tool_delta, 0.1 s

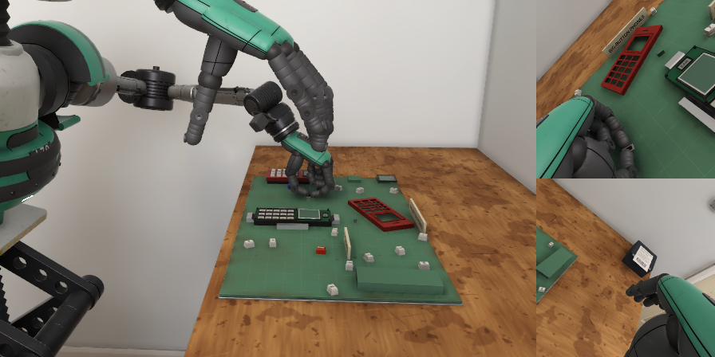R -13 110 479, 0 100 0, 100 0 -7, 96, tips 15 -12 123, 21 106 124, 4 106 125, -13 107 122, -28 104 102. L 85 362 989, -1 100 1, -97 -1 25, 0, tips 17 -36 106, 19 -54 107, 6 -43 73, -10 -40 65, -21 -39 59. Base. Camera 365, 0 31 95, 100 0 0

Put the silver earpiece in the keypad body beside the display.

R500500500 L500500495t500497499i500502499m500500498r500500498l500500498 B500500500
